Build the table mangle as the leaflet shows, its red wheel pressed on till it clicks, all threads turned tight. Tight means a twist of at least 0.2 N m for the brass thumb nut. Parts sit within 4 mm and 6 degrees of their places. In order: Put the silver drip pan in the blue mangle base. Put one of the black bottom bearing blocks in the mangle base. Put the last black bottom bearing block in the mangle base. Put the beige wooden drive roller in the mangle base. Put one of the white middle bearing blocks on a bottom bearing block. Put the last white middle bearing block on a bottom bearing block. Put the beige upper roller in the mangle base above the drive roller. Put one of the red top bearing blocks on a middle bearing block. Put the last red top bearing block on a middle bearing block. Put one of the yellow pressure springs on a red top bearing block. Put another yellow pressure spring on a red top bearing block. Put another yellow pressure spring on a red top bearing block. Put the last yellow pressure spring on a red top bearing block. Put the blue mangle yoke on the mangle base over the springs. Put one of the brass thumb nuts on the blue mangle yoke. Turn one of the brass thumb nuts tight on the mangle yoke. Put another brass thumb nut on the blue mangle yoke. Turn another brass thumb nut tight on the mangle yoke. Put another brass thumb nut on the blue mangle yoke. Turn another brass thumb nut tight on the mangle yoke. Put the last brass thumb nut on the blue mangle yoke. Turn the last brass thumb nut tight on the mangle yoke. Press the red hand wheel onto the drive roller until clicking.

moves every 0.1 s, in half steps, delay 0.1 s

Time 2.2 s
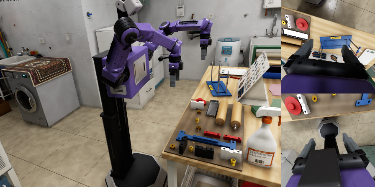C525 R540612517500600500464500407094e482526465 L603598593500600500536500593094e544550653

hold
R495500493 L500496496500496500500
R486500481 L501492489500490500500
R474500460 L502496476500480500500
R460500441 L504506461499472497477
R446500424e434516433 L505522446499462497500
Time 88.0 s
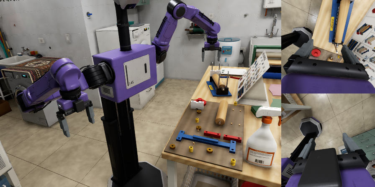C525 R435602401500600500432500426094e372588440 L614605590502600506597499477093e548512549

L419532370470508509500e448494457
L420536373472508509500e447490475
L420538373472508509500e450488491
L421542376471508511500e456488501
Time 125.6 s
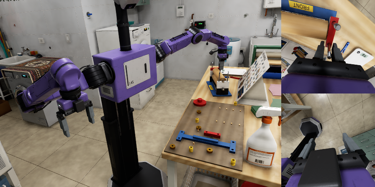C525 R435602401500600500432500426094e372588440 L651636635500600500512500599027e584557588

L498402499
L494380490500504500500
L489374478502510501540
L475394442502522501540
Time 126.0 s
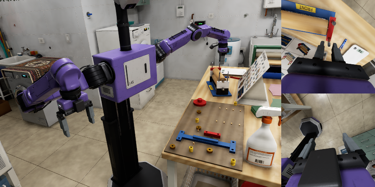C525 R435602401500600500432500426094e372588440 L651622634501600500512500599027e582551588

L460426407502532501540e463398415
L447458377500538500538e456396393
L440478361499542502500
L437492358499542502500
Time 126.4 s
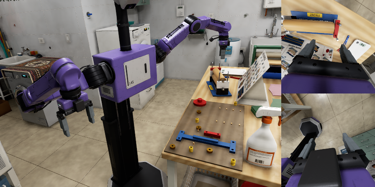C525 R435602402500600500432500426094e372588440 L646608623501600501526499597094e577535577

L437502358499544502500
L437508358499544502500
L438512356499544502500e438452415
L438514356501544503500e438460418
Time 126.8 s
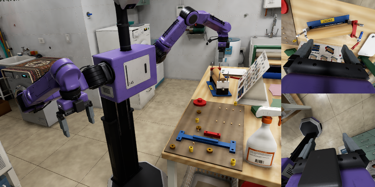C525 R435602401500600500432500426094e372588440 L637607600501600500548499588094e568523562

L438516356501544503500e437468424
L438518356501542503500e436474430
L437520358499542502500e437478437
L437522358499544502500e436482442
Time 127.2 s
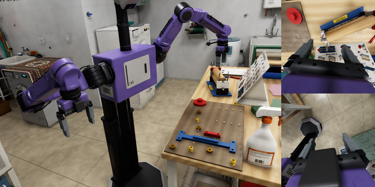C525 R435602401500600500432500426094e372588440 L628609578501600501567499574094e558517549

L437524358499544502500e439486445
L437526358499544502500e441492449
L439526359499544502500e445496451
L439528359499544502500
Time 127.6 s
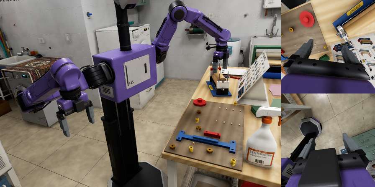C525 R435602401500600500432500426094e372588440 L619613555501600501582499557094e548515540

L439530359499544502500
L439530359499542502500
L437532358499544502500
L439534359499544502500e473506474
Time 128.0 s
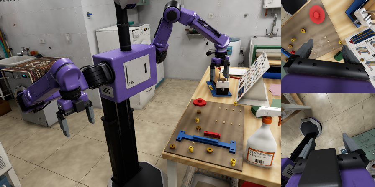C525 R435602401500600500432500426094e372588440 L610617533501600501593499536094e540515532

L436536359499544502500e487504486
L439536359499542502500e499506490
L439536359499542502500e511508492
L441538359497542501500e520514488
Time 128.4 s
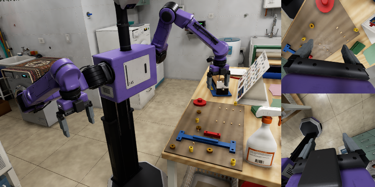C525 R435602401500600500432500426094e372588440 L600622511501600501599499513094e536516529

L440540361497544501500e527520481
L440542361497544501500e531526474
L440546361497544501500e530536462
L442550362497542501500e533544457
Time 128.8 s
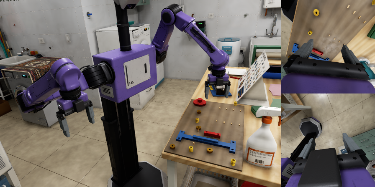C525 R435602401500600500432500426094e372588440 L592628490501600501599500490094e539518526

L442556365499542502500e536554451
L444566370499540502500e541566447
L449578382499538502500e544574446
L463588415497526501500e538574452
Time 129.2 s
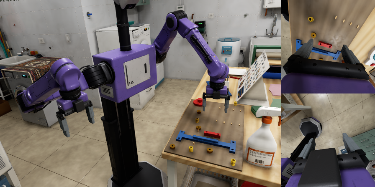C525 R435602401500600500432500426094e372588440 L583636468500600501594500467094e544526518

L477592451
L488580480
L497562494
L498538499
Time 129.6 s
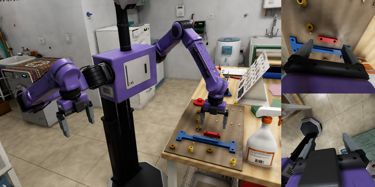C525 R435602401500600500432500426094e372588440 L578650457500600501590501457094e550537511

L500522500
hold
hold
hold
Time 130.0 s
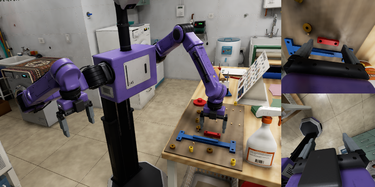C525 R435602401500600500432500426094e372588440 L578655457500600500590500457094e551540510

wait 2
L502516501500502500500
L502530501
L501542503
L500544500
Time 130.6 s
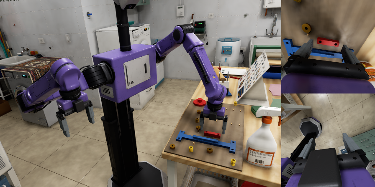C525 R435602401500600500432500426094e372588440 L578657457500600500590500456094e551542509

L500536500e518524496
L500526500
L500514500
hold
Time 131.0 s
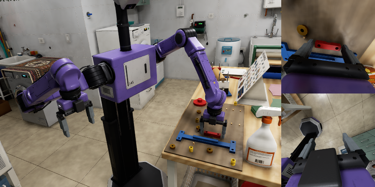C525 R435602401500600500432500426094e372588440 L578663457500600500590500456094e553546508

hold
L500500500499500502477
hold
hold
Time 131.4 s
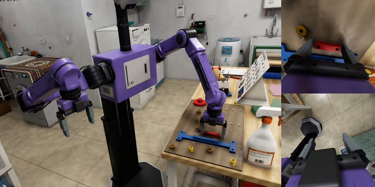C525 R435602401500600500432500426094e372588440 L578664457500600500590500456094e554546508

hold
hold
hold
L501482503
L505464512500498500500
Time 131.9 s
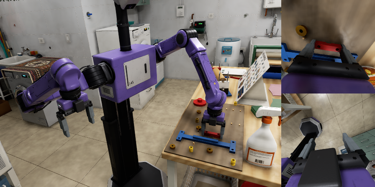C525 R435602401500600500432500426094e372588440 L578664457499600500590501456079e555546508

L515446534500496500500
L528438561500494500500
L542432585500492500500
L550432603500490500500
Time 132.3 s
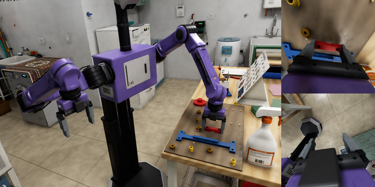C525 R435602401500600500432500426094e372588440 L580657461500600500590500457079e555540512

L556432614502490501500
L557434619502490501500
L558436622502490501500
L558440622502490501500
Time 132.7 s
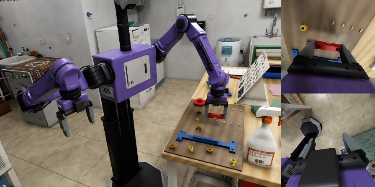C525 R435602401500600500432500426094e372588440 L588646478500600499593500462079e557529525

L559442624502490501500
L561442625502490501500
L561444625502490501500
L561444625502490501500
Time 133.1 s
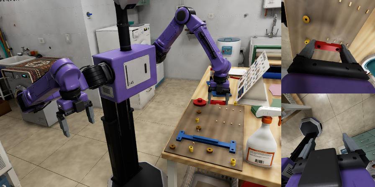C525 R435602401500600500432500426094e372588440 L598637497500600499595500467079e559521541

L561446625503490499500
L562446626503488499500
L561448628502488501500
L561448628502488501500
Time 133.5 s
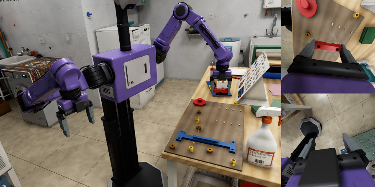C525 R435602401500600500432500426094e372588440 L607628517500600499596500473079e558517555

L561450628502490501500e490492572
L563450629503490499500e489496565
L563452629503490499500e489496549
L563454629503490499500e491496525
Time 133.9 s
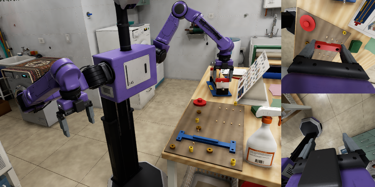C525 R435602401500600500432500426094e372588440 L616620536499600499598501479079e557515568

L562456631500490500500e496496500
L563460629500490500500e503500483
L557468616500490500500e511504476
L548478598e519510474
